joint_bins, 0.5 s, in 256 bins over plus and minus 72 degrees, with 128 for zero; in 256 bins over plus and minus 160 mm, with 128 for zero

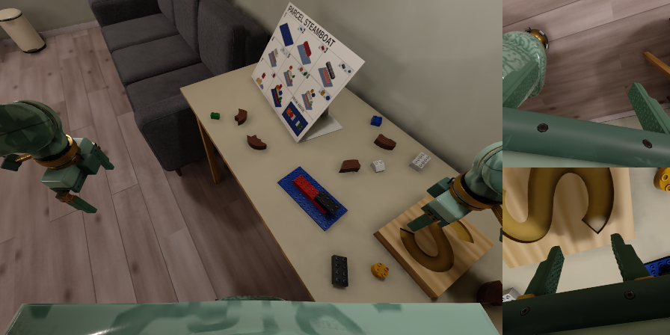R joints 62 88 -82 125 97 -82 36, 318 -403 96, -1 0 -100, -46 89 0, 58. L joints 70 75 -81 115 104 -93 -20, 396 374 112, 1 1 -100, 100 1 1, 110. Torso joints 335. Base. Head 0 56. Camera 138 0 579, 56 0 -83, 0 -100 0

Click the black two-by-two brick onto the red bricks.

128 128 128 128 128 128 128 136 128 128 128 128 128 128 127 255 128 88 134 114 128 128
